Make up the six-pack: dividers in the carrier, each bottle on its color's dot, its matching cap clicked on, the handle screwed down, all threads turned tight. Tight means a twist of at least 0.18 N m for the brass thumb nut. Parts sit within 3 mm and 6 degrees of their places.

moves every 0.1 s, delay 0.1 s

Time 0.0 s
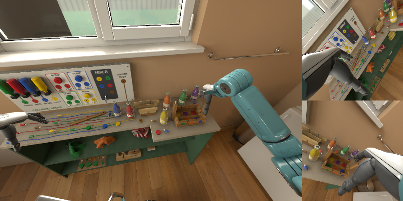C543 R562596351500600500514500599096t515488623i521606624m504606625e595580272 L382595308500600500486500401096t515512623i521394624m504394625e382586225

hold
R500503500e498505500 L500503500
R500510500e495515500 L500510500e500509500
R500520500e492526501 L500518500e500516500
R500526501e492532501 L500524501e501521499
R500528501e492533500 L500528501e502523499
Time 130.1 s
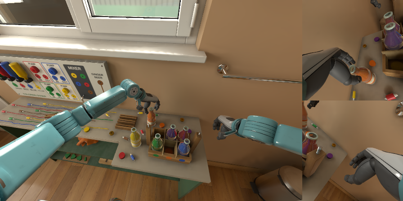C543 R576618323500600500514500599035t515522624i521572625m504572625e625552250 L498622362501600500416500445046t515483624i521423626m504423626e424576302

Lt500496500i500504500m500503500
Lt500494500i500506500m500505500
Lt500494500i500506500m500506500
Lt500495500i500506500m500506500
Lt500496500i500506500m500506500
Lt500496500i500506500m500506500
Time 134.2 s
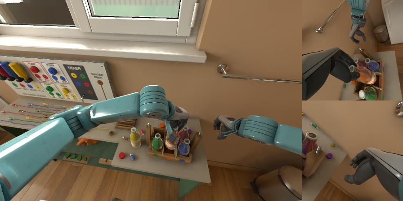C543 R576618323500600500514500599035t515522624i521572625m504572625e625552249 L521596314499600500418499443018t515471624i521439626m504438625e433572305

L500499500
hold
hold
L500499500
L500500500
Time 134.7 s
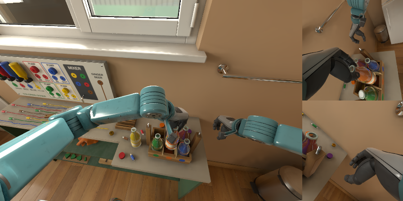C543 R576618323500600500514500599035t515522624i521572625m504572625e625552249 L521596314499600500418499443018t515471624i521439626m504438625e433573305

L500505500
L500510500
L501517500
L501521500
L500524500
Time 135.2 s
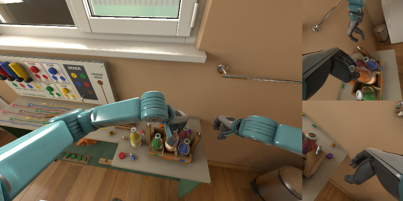C543 R576618323500600500514500599035t515522624i521572625m504572625e625552249 L522602314499600500418499443018t515471624i521439626m504438625e432575304

L500524500
L500525500
L500522500
L500516500
L500511499
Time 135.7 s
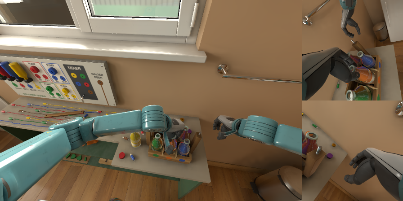C543 R576618323500600500514500599035t515522624i521572625m504572625e625552249 L522615314499600500418499443018t515471624i521439626m504438625e430581300

hold
L500501500
hold
hold
hold
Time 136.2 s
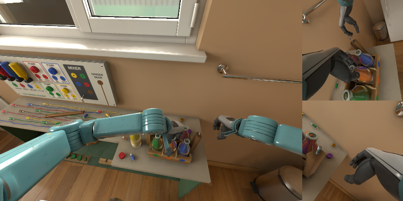C543 R576618323500600500514500599035t515522624i521572625m504572625e625552249 L522617314499600500418499443018t515471624i521439626m504438625e430582299

L499499500
L499500500500500499500
L499501500
L500501500501500499500
L500502499
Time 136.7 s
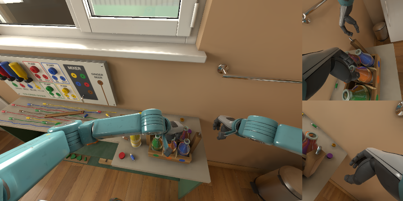C543 R576618323500600500514500599035t515522624i521572625m504572625e625552249 L521618314500600500418500443018t515471624i521439626m504438625e429582298

L500504499
L499506499500500501500
L498507500499500501500
hold
hold
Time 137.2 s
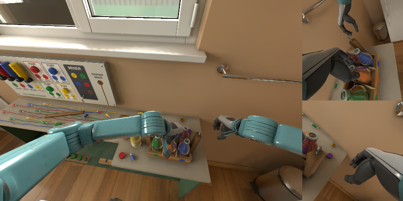C543 R576618323500600500514499599035t515522624i521572625m504572625e625552250 L521619314500600500417500443018t515471624i521439626m504438625e429583298

hold
L498506500t500492498i500506498m500503499
Lt500499500i500501500m500501500
Lt500501500i500499500m500499500
Lt500501500i500498500m500498500
Lt500502500i500498500m500497500
Lt500502500i500497500m500497500
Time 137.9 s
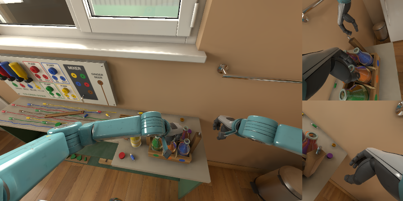C543 R576618323500600500514500599035t515522624i521572625m504572625e625552250 L521620314500600500418500443022t515473624i521437626m504437625e429584297

Lt500507500i499491500m500492500
Lt500505500i499490499
Lt500503500i500494499
Li500499500
hold
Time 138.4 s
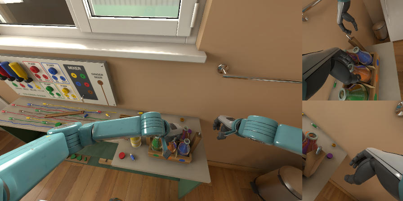C543 R576618323500600500514500599035t515522624i521572625m504572625e625552250 L521621314499600500418499443036t515479624i521427625m504428625e429584297

hold
Li500501500
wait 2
L500490500
L500480500t500503500i500497500m500497500
L497469501t500505500i500495500m500495500e500485511
L491464503t500504500
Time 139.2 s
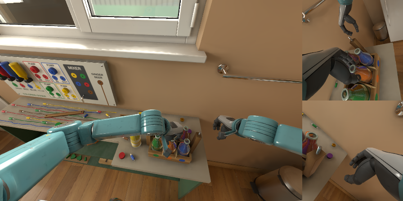C543 R576618323500600500514500599035t515522624i521572625m504572625e625552250 L521617314499600500418499443037t515479624i521427625m504427625e429582298

L478464507
L466469510
L457477513500501500500
L452484514
L450491515500501500500
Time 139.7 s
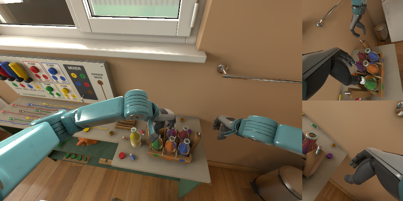C543 R576618323500600500514500599035t515522624i521572625m504572625e625552250 L508601318500600500417500444045t515483624i521423625m504423625e418574302

L450496515
L451503515
L454510513500501500500
L464519510
L475524508
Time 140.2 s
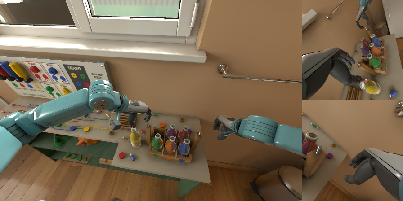C543 R576618323500600500514500599035t515522624i521572625m504572625e625552250 L483600325500600500417500445045t515483624i521423625m504423625e395568292

L487525504
L495520502
L499512500
hold
hold
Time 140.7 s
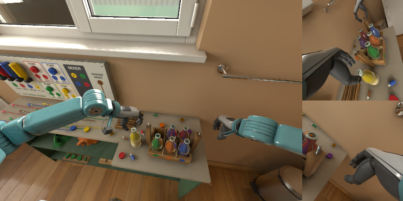C543 R576618323500600500514500599035t515522624i521572625m504572625e625552250 L476610327500600500416500445045t515483624i521423625m504423625e389570286

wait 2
L501501500
L501504501
L500510501
L500515500
L500519500
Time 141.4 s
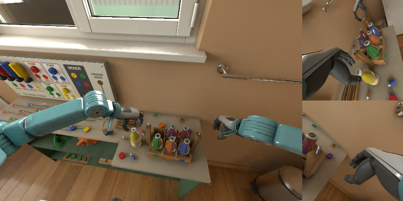C543 R576618323500600500514500599035t515522624i521572625m504572625e625552250 L476612327500600500416500445045t515483624i521423625m504423625e389571286

L500520499
L500518500
L500514500e501502500
L500507500
L499502500500500501500
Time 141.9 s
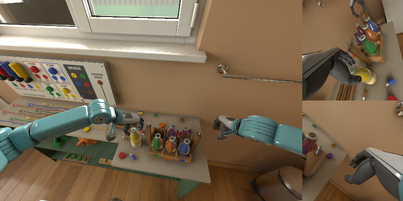C543 R576618323500600500514500599035t515522624i521572625m504572625e625552250 L476621327500600500416500445045t515483624i521423625m504423625e390574284

hold
Lt500496500i500503500m500503500
Lt500494500i500505500m500505500
Li500505500m500505500
Lt500496500i500505500m500505500
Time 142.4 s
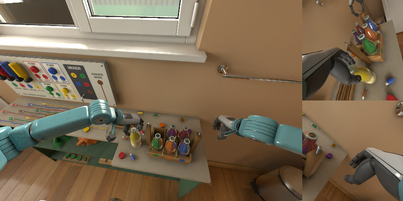C543 R576617323500600500514500599035t515522624i521572625m504572625e625552249 L476621327499600500416499445040t515480624i521425626m504426625e390573284

Lt500497500i500505500m500505500
Lt500497500i500505500m500505500
Lt500497500i500506500m500505500
Lt500496500i500506500m500505500
Lt500496500i500506500m500505500
